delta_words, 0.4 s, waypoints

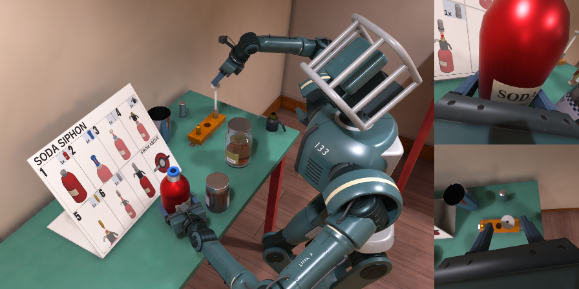R 6 859 1357, -53 82 23, 40 0 92, 59. L -137 1035 883, -48 17 86, 87 0 49, 93. Base. Camera 1914, 0 66 75, 100 0 0

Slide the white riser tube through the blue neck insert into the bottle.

R left 10 down 29 away 5 tipaway 0 L right 0 tipaway 0 close 17 B500500500
